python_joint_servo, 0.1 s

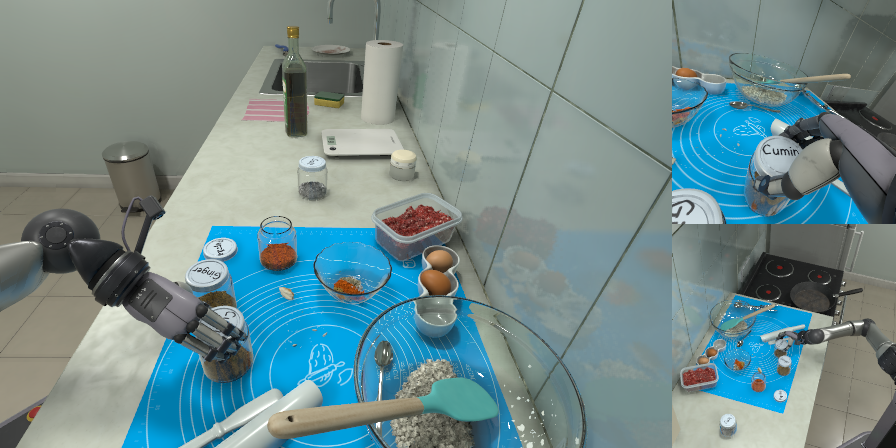R joints 124 122 63 119 30 71 -77, 364 -557 74, 54 -11 -83, -2 -99 12, 51, tips 14 8 104, 17 71 105, 4 72 105, -10 71 102. Torso joints 787. Camera 221 -879 472, 59 55 -59, 70 -72 3
arm.servo_j([2.169, 2.136, 1.094, 2.070, 0.520, 1.246, -1.340])
arm.gripper.move(0.051)
arm.move_thumb(0.014, 0.008, 0.104)
arm.move_index(0.017, 0.071, 0.105)
arm.move_middle(0.004, 0.072, 0.105)
arm.move_ring(-0.010, 0.071, 0.102)
torso.move(0.787)

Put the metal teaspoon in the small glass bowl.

arm.servo_j([2.169, 2.137, 1.092, 2.070, 0.516, 1.244, -1.339])
arm.gripper.move(0.037)
arm.move_thumb(0.013, 0.014, 0.104)
arm.move_index(0.017, 0.067, 0.105)
arm.move_middle(0.004, 0.070, 0.105)
arm.move_ring(-0.010, 0.070, 0.102)
